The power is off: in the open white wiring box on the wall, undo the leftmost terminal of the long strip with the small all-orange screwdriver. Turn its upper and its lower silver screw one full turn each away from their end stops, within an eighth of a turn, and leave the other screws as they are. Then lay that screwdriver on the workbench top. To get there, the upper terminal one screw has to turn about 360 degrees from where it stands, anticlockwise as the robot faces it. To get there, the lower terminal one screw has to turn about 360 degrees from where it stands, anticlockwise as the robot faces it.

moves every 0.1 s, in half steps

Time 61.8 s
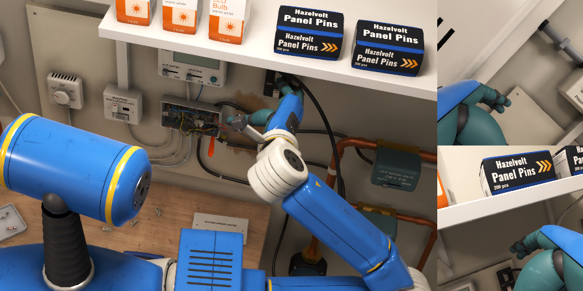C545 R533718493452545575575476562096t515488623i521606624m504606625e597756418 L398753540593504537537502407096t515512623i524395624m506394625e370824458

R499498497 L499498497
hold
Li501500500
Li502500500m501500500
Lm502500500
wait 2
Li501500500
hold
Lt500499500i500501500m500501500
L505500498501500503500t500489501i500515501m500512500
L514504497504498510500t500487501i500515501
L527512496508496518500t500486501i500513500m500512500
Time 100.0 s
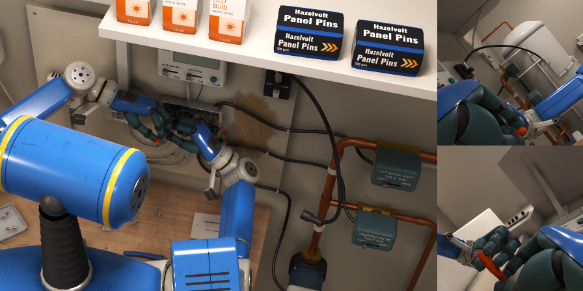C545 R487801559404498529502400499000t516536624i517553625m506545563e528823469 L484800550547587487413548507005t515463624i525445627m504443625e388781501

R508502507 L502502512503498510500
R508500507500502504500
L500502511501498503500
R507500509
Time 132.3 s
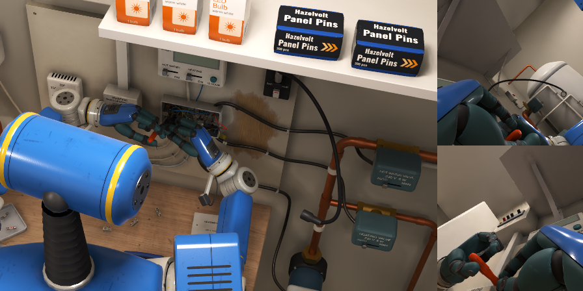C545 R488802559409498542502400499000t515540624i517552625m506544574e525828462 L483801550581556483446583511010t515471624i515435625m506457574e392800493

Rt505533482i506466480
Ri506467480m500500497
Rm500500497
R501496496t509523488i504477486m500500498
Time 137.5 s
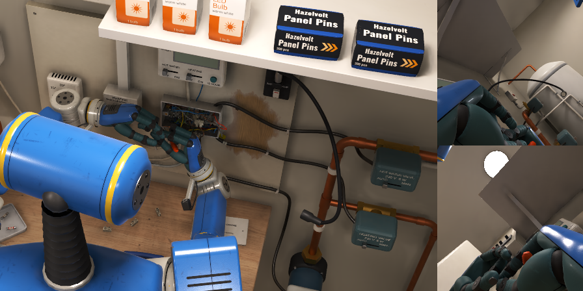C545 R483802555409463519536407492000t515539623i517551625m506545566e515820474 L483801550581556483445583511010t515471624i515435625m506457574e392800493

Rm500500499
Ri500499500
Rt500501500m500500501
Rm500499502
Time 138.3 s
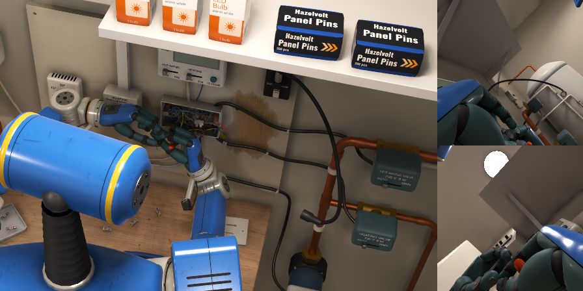C545 R483802555409463519536407492000t515540623i517550625m506544566e515820474 L483801550581556483445583511010t515471624i515435625m506457574e392800493

Rt500504499m500500497
Rt501503499i501498499m500501498
Rt501503499m500501499
Rt501502499
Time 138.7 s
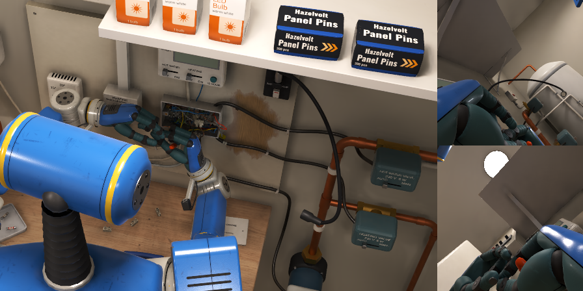C545 R483802555409463519536407492000t515540623i518551625m506545563e515820474 L483801550581556483445583511010t515471624i515435625m506457574e392800493

Rt501501500i500499500m500499501
Rt501500500m500499502
Rm500499503
Rt500503499i500496499
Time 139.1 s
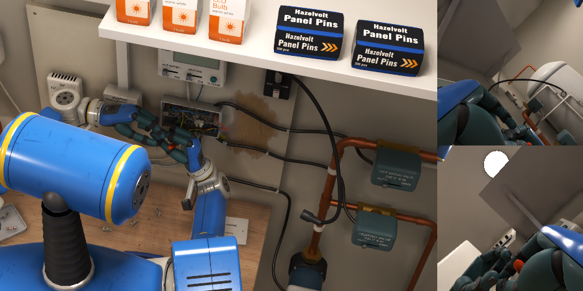C545 R483802555409463519536407492000t515539623i517551625m506544566e515820474 L483801550581556483445583511010t515471624i515435625m506457574e392800493

Rt501510497i501490496
Rt501511496i502490495m500501498
Rt501502499i501499499m500500497
Rm500500497
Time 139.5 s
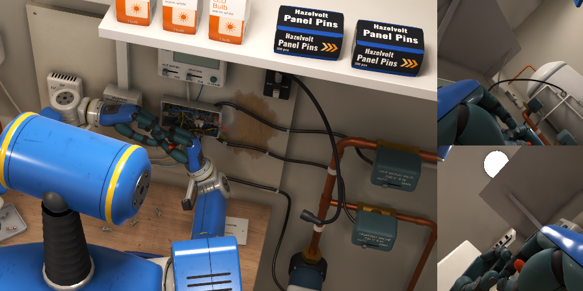C545 R483802555409463519536407492000t515540623i518551625m506545564e515820474 L483801550581556483445583511010t515471624i515435625m506457574e392800493

Rt501500500i499500500m500499500
Rm500500502
Rt500501500
Rt500502499i500497499m500500502
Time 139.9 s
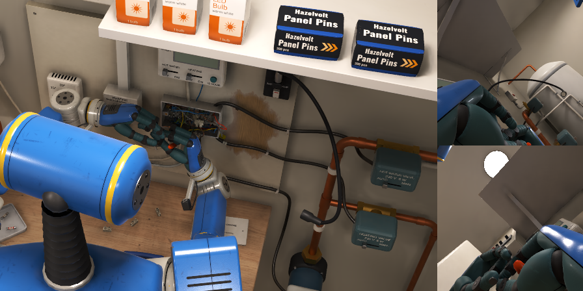C545 R483802555409463519536407492000t515539623i517552625m506544565e515820474 L483801550581556483445583511010t515471624i515435625m506457574e392800493

Rt501508497i502491496
Rt501511496i502489495m500500499
Rt500502499i500497499m500500497
Rt501500500i499500500 L499496497
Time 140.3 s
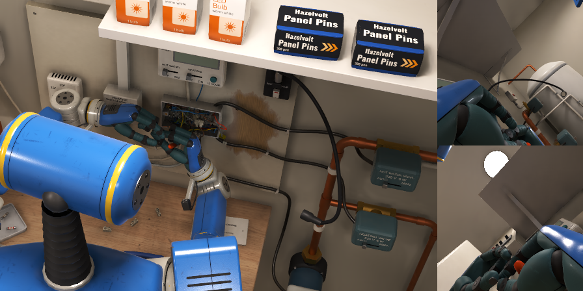C545 R483802555409463519536407492000t514540622i518550624m506544565e515820474 L483801550581556483445583511010t515471624i515435625m506457574e392800493

Rt501500500m500500501 L492492499
Ri500499500 L483486500
Ri500499500m500500503 L473478502
L466474504
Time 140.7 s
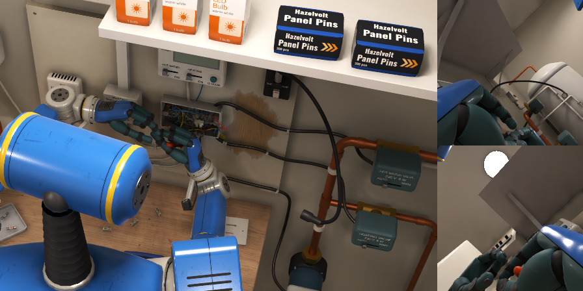C545 R483802555409463519537407492000t515539623i517552625m506544566e515820474 L480799551581556483445583511010t515471624i515435625m506457574e390799493

R499496493t501504499i501495498m500500502 L462472502498500499500
R498496488t501510497i502490496m500499500 L465476501496502499500
R497496481t501508498i501493497m500500497 L471484497494502500500
R496494477t500501500i499500500 L481490494491504501500
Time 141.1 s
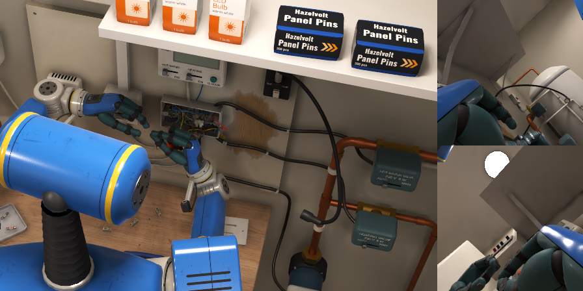C545 R483802554409463519536407492000t515541623i518550625m506544566e515821472 L474795551581555482446584510010t515471624i515435625m506457574e387798493

R495494470i499499500m500501498 L491498490487506499500
R495494465t501500500i500499500m500500501 L496504488486506498500
R494494461e500526463 L502508486483506500500
R493494458i501499500m500499502e505526461 L500508483481506499500
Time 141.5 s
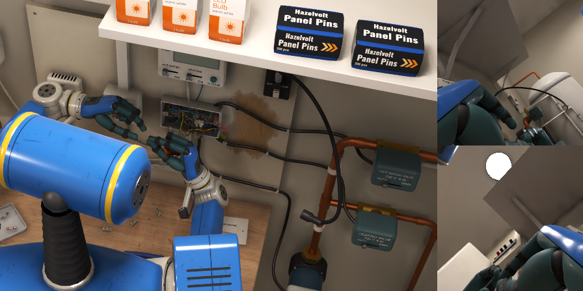C545 R482801548409463519536407493000t515539623i517552625m506544565e513827465 L472796549581553474446584504010t515471624i515435625m506457574e387798493

R493494454i500499499m500500502e505528457 L500510483481508499500
R491494453t500502499i500498499e503526456 L500512483478508500500
R491494453t501506498i501494497e503524456 L500510483478508500500
R492494451t500501500i500499500m500500499e506522457 L500510483478508500500e519514497
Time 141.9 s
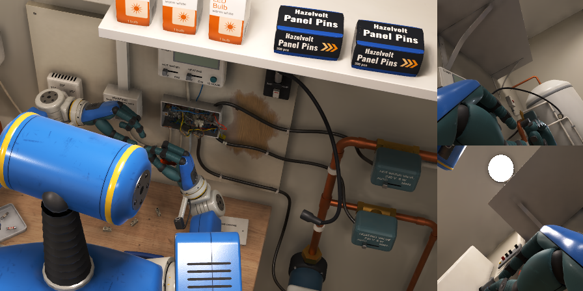C545 R480801538409463520536407493000t515540623i518551625m506544567e514832455 L472799546579547461447584493010t515471624i515435625m506457574e388800492

R492494451i500499500e506520457 L500512483479508498500
R491494453m500499500e508518458 L501512481479508498500
R493494454t500502499i500497499m500500501e505514461 L500510483479508498500
R493494458t501509497i501492496 L498510484481508499500
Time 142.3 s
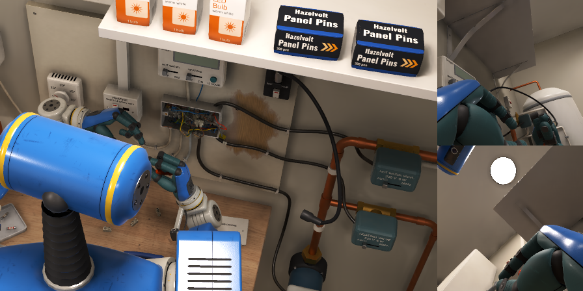C545 R478800531409463520536407493000t514539623i517551625m506544567e515836446 L472801543577541451447583485010t515471624i515435625m506457574e391803491

R494494461t502513495i502488494m500500499 L500508485483506500500
R493496465t501504499i501496499m500500497 L500508485485506500500e513514494
R495496470t501501500i500499500e503508477 L502506486487506499500e516514493
R494494476t501500500i500499500m500500499e509506484 L505506487489504500500e516514493
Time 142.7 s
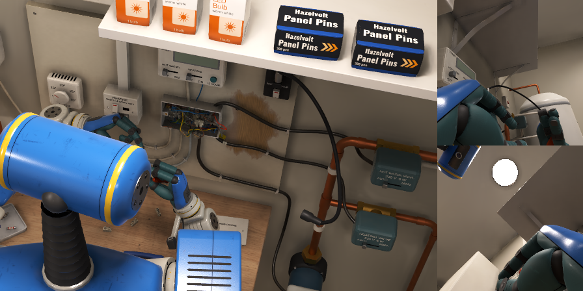C545 R477800524409463519536407493000t514540623i518551625m506544564e515838439 L472803540575534443446581478010t515471624i515435625m506457574e393805490

R499496482m500500501e508502490 L510506485
R500498489m500500502e504502495 L517508483496502500500
R500498494i500499500 L522510479
L527510476
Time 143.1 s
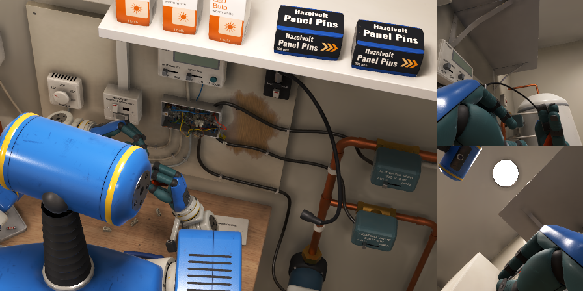C545 R476800522409463519536407492000t515539623i518551625m506544566e516839437 L475805537574533442446581476010t515471624i515435625m506457574e394808488

Rm500500501 L530510473
Rt501505499i500495498m500500502 L532510474
Rt501511496i501489495m500500501 L529510475
Rt501508497i501492496m500500497 L523508479
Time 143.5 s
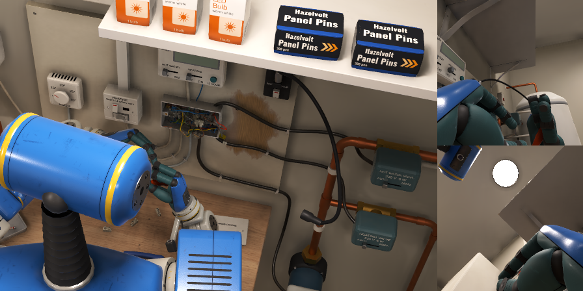C545 R476799522409463519536407492000t514540623i517550625m506544567e516839437 L481807532574533442446581476010t515471624i515435625m506457574e396811485

Rt501502499i500499499m500500497 L517506483
L512502487
Rt501500500i500500501
Ri501499500m500500501
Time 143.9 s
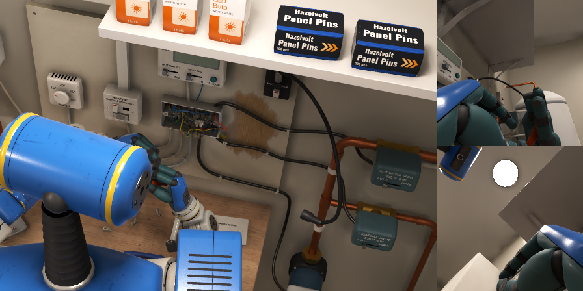C545 R476799522409463519536407492000t514540623i517552625m506544565e516839437 L483808531574533442446581476010t515471624i515435625m506457574e396813484

Ri500499499m500500502
Rt501504499i501495498m500500503
Rt501502499i500498499m500500499
Rt501501500i500499500m500500499
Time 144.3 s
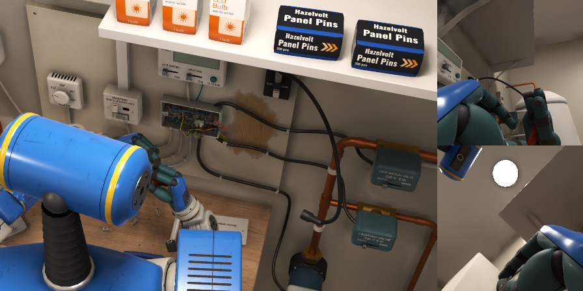C545 R476799522409463519536407492000t515540623i518551625m506544567e516839437 L483808531574533442446581476010t515471624i515435625m506457574e396813484

Rm500499500
Rm500500501
Rt500502500i500498499m500500501
Rt501507498i501493497m500500501
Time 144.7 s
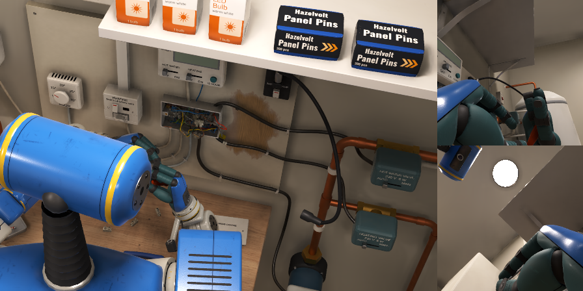C545 R476799522409463519536407492000t515539623i517551625m506544567e516839437 L483808531574533442446581476010t515471624i515435625m506457574e396813484

Rt501508498i501493497m500500498
Rt500503499i500498499
Rt501503499i500498499
Rt501502499
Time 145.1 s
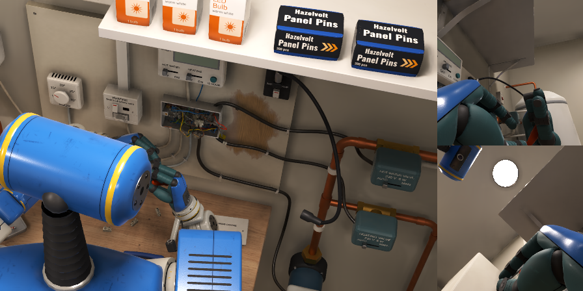C545 R476799522409463519536407492000t514540623i517551625m506544565e516839437 L483808531574533442446581476010t515471624i515435625m506457574e396813484

Ri501498500m500500501
Rt500501500i500498500
Ri500498500m500500502
Ri500498499
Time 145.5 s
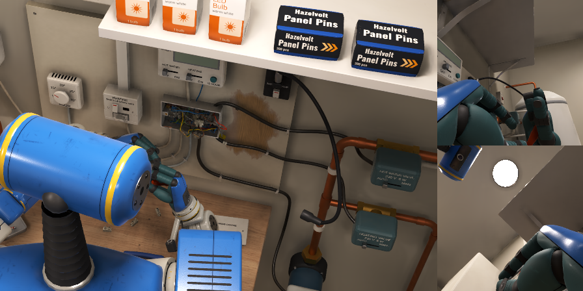C545 R476799522409463519536407492000t514539624i517551625m506544566e516839437 L483808531574533442446581476010t515471624i515435625m506457574e396813484

Rt501502499
Rt501503499i500497499
hold
Ri500498499
hold
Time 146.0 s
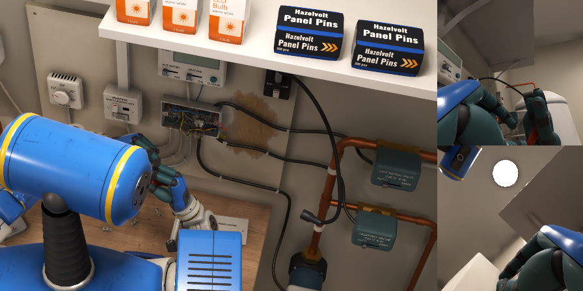C545 R476799522409463519536407492000t514539623i517551625m506544567e516839437 L483808531574533442446581476010t515471624i515435625m506457574e396813484

hold
hold
Ri501497499
hold
hold
Rt501503499i500497499
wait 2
Rt501503500
hold
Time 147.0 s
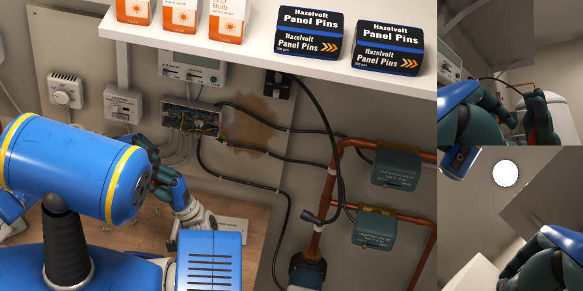C545 R476799522409463519536407492000t515540623i517551625m506544567e516839437 L483808531574533442446581476010t515471624i515435625m506457574e396813484

hold
Rt501505498i501496498m500500499
Rt501506498i501495498m500500498
Rt501505498m500500497
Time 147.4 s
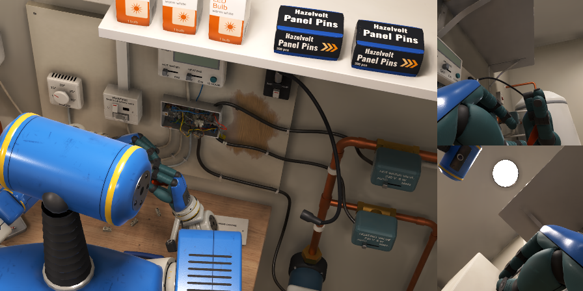C545 R476799522409463519536407492000t515540623i517551625m506545566e516839437 L483808531574533442446581476010t515471624i515435625m506457574e396813484

Rt500503499i500497499m500500498
Rt500502499m500499500
Ri500498499m500500501
Rt501502499m500500502
